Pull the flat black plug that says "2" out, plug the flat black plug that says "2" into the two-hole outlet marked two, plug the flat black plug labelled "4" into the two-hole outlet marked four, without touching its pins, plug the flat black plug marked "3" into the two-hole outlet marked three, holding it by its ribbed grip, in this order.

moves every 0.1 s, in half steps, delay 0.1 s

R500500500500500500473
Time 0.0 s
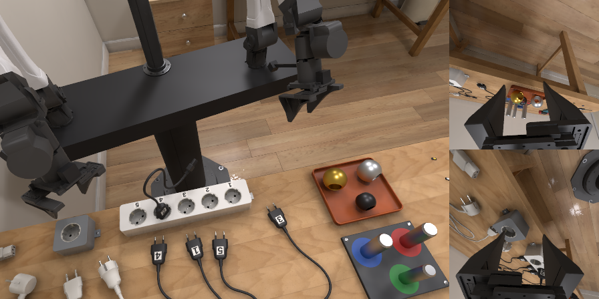C556 R410642309519588457554527580075 L549641371521580443584514552075

R511498501503500497500
R526492505508498491500
R554480507512500484500
R585464512515502475500
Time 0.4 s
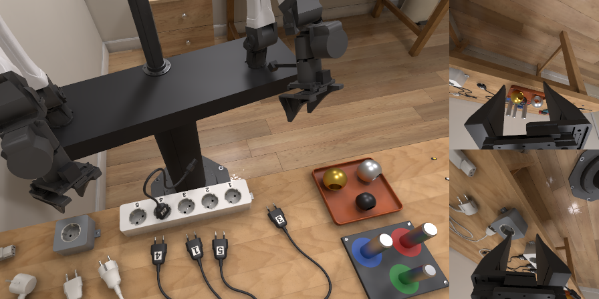C556 R413641310522589460554523581048 L549641371521580443585514552075

R609458515518504470500
R622458518518504470500
R630474509516504476500
R632492496511504482500
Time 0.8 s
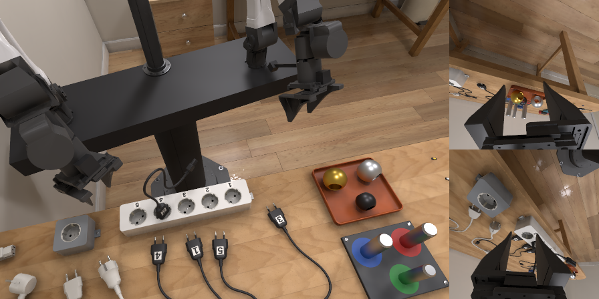C556 R434633312538587467560504580048 L549641371521580443584514552075

R619510487507504489500
R596520486504502493500
R564518489503500497500
R531510493
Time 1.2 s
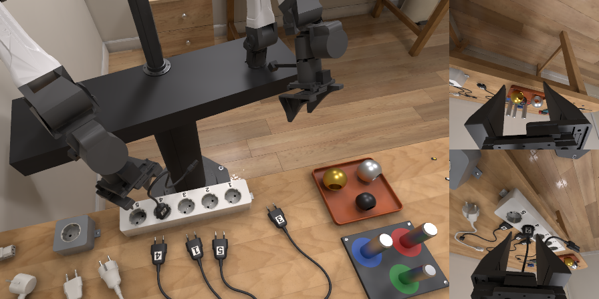C556 R455636310543585471561496579048 L549641371522580443584514552075

hold
R508502498
hold
hold
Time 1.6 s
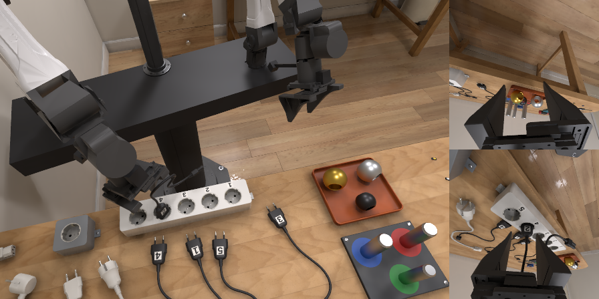C556 R456636310543585471561496579048 L549641371521580443585514552075

hold
hold
hold
hold
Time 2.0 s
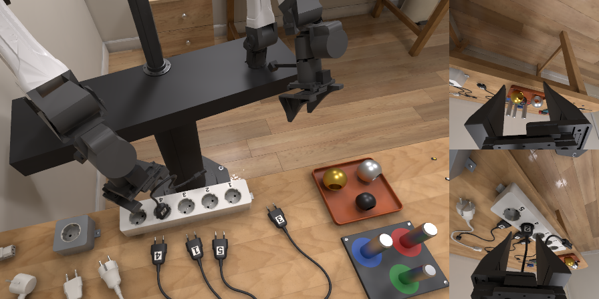C556 R456636310543585471561496579048 L549641371521580443584514552075

hold
hold
hold
hold
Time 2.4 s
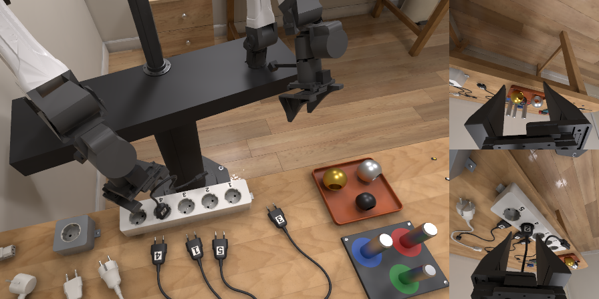C556 R456636310543585471561496579048 L549641371521580443584514552075

hold
hold
hold
R513508496
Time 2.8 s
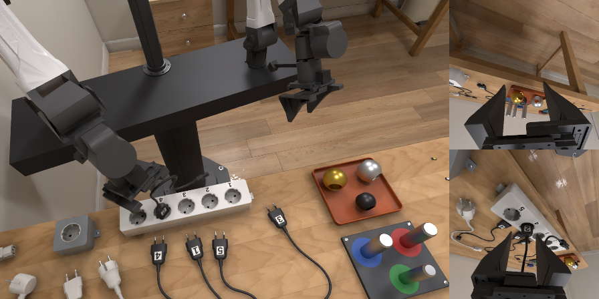C556 R456636310543585471561496579048 L549641371521580443584514552075

R521514494499502498500
R531522493
R538526489
R538528487500502500500
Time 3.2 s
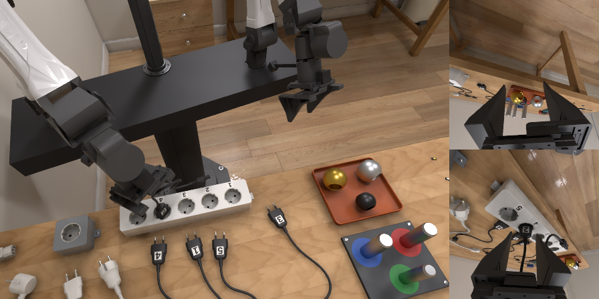C556 R460639310544585471562495579048 L549641371521580443584514552075

R533524486
R523518487
R517512489
R512506492
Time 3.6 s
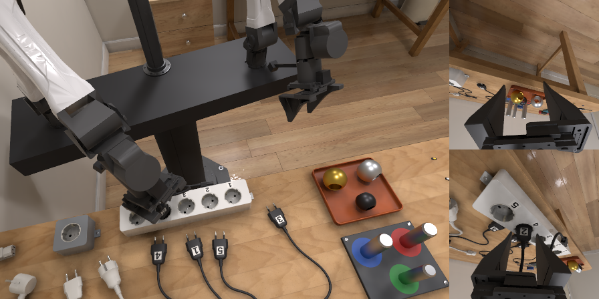C556 R464643308544585472562494578048 L549641371521580443584514552075

hold
hold
hold
hold
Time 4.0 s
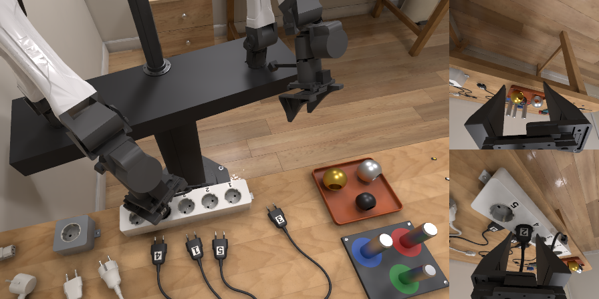C556 R464644308544585472562494578048 L549641371521580443584514552075

hold
hold
hold
hold
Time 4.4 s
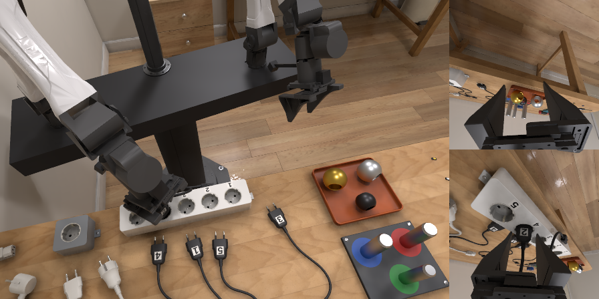C556 R464644308544585472562494578048 L549641371521580443584514552075

R508502493498502499460
R508502493498502499460
R509502495498502501460
R507502496498502501490
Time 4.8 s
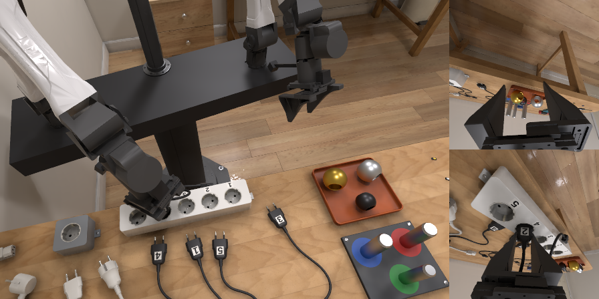C556 R464644308544585471562494578029 L549641371521580443584514552075

R514484492494502493490
R531448478484502482490
R548408465475502472500
R567366451467500460500
R575340444463500455500
R571330445
R560334455468500462500
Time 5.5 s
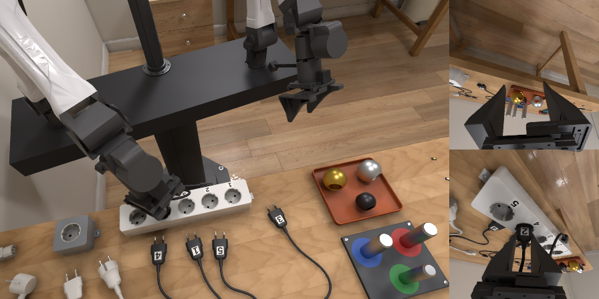C556 R465641307544585470562495578028 L549641371521580443584514552075

R541352469477500471500
R522388483487500483500
R490456509503500503500
R471500528513500515500
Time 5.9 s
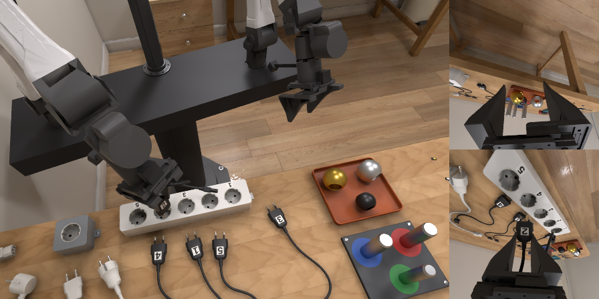C556 R467626305550580466562495578028 L549641371521580443584514552075

R480500523
R495490506501500502500
R503486497498500499500
hold
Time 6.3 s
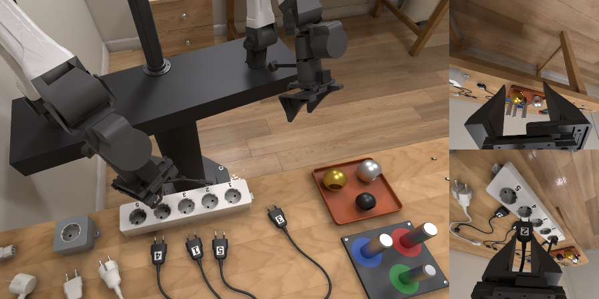C556 R463629309544585471562495578028 L549641371521580443584514552075

hold
hold
hold
hold
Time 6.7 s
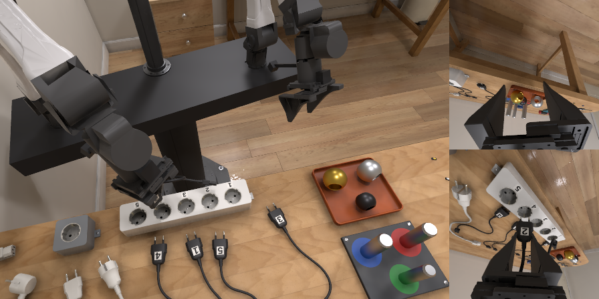C556 R463629309543585471562495578028 L549641371521580443584514552075

hold
hold
hold
hold
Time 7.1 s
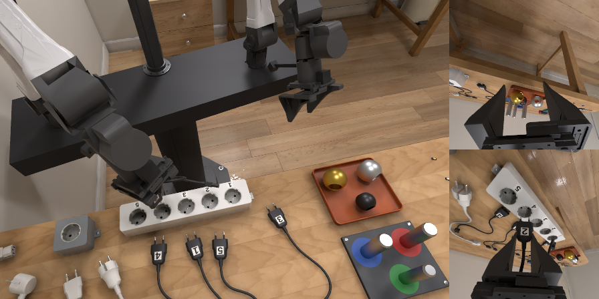C556 R463629309543585471562495578028 L549641371521580443584514552075

hold
hold
hold
hold
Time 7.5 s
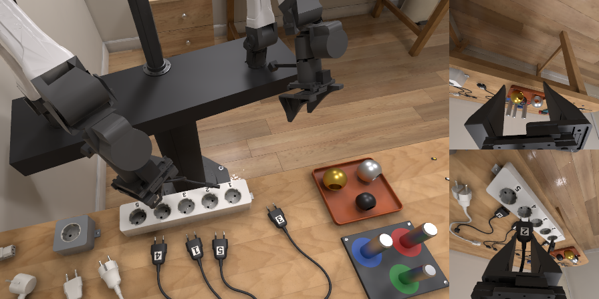C556 R463629309543585471562495578028 L549641371521580443584514552075

R516494504500500500500
R533502511503500503500
R568500517
R596496519
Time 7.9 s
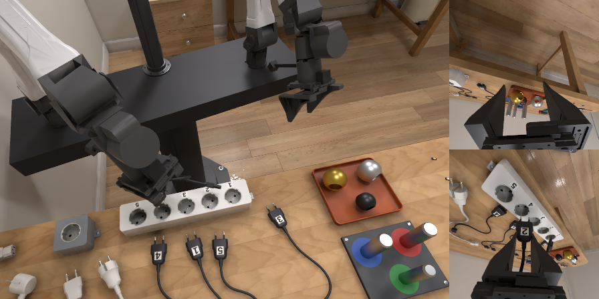C556 R467629310543586473562494578028 L549641371521580443585514552075

R604498521502500499500
R600508520
R581520513501502498500
R556528506
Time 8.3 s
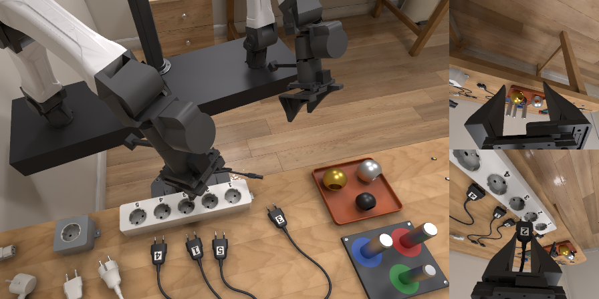C556 R486629314544586473562493578028 L549641371522580443584514552075

R528534502
R511534503
R507522502500500500500
R501518504
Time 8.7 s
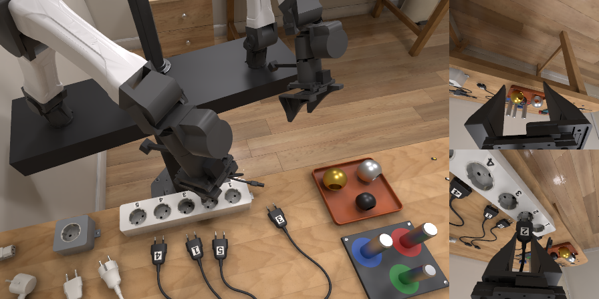C556 R491634315545585473562492578028 L549641371521580443585514552075

hold
hold
hold
hold
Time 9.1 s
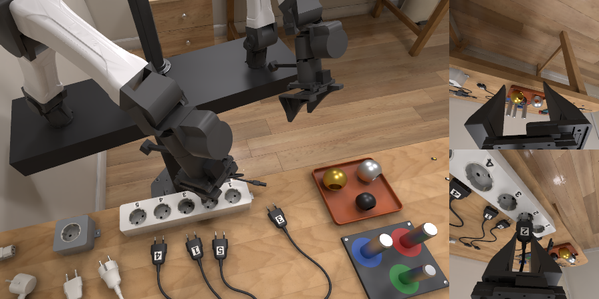C556 R491634315545586474562492578028 L549641371521580443584514552075

hold
hold
hold
R503514503
R505518503500500500500
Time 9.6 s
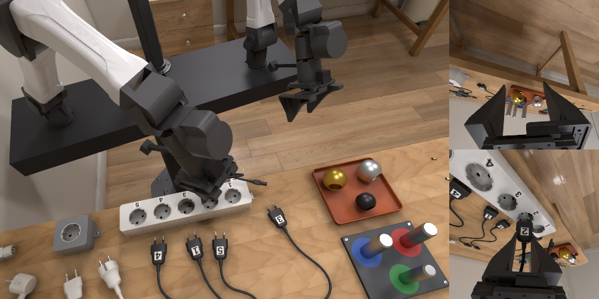C556 R491634315545586474562492578028 L549641371521580443584514552075

R509522502
R509526503499498498500
R507526504
R506524505
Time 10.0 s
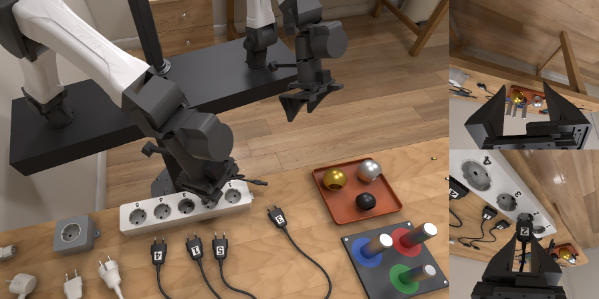C556 R492636315546585473562491578028 L549641371521580443584514552075

hold
R504514507502498499500
R504514507
hold
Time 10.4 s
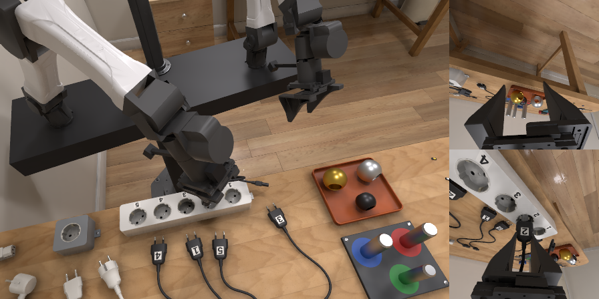C556 R492637315546585473562491578028 L549641371521580443585514552075

hold
hold
hold
R504514505
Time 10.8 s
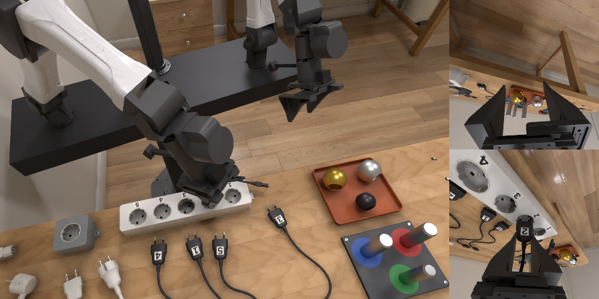C556 R492637315546585473562491578028 L549641371521580443584514552075

R503518503501500502500
R500526506501500504500
R496534507502500506500
R494536508504500505500
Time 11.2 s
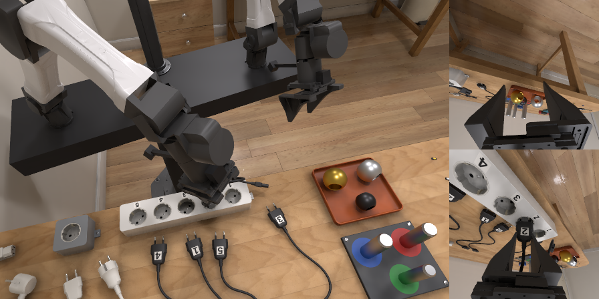C556 R492639315545585473562492578028 L549641371521580443585514552075

R488538510505500509500
R487534512
hold
hold
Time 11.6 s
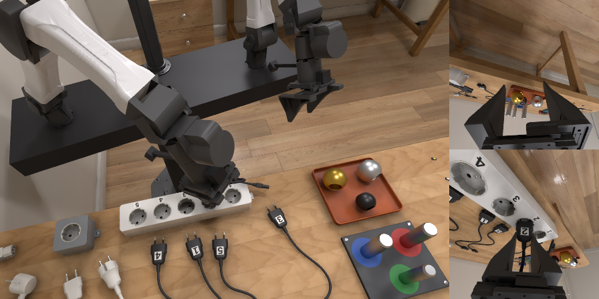C556 R492640315545585473562492578028 L549641371521580443584514552075

hold
hold
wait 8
R465568523510500520500
R443600534516500533500
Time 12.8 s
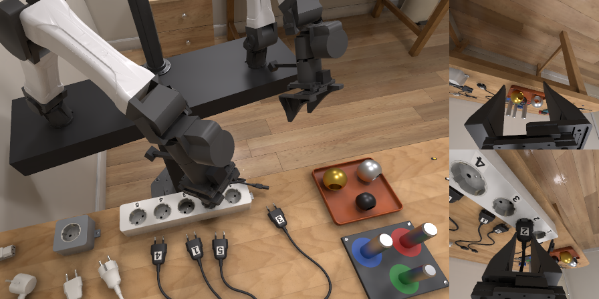C556 R492640315545585473562492578028 L549641371521580443584514552075

R420626545521500544500
R393642555526500553500
R369668571532500566500
R350686585537500575500
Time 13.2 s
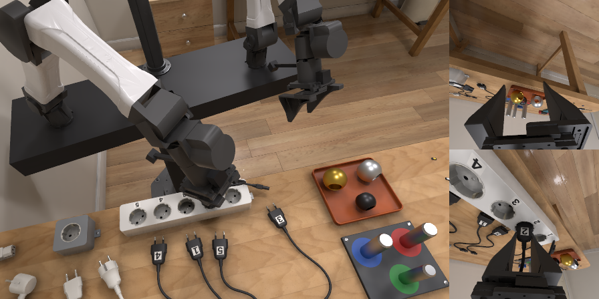C556 R491643315544586474562492578028 L549641371521580443585514552075

R345684582537502575500
R350672578536502571500
R388636559527502555500
R430596538517502537500
R462548520508502520500
R493502504501502504500
R500494500501502502500
R501496502501500502500
hold
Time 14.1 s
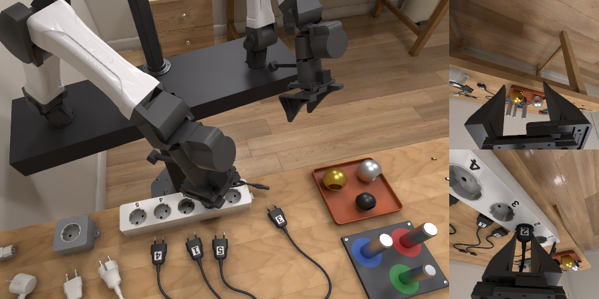C556 R492643315545586474562492578028 L549641371521580443584514552075

hold
R501498504501502502526
hold
hold
hold
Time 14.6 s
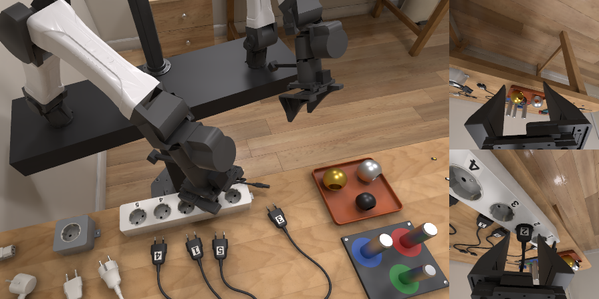C556 R492643315544585473562492578054 L549641371521580443584514552075

R497494505500500500500
R490484509
R474470512500502500500
R453456512500508500500
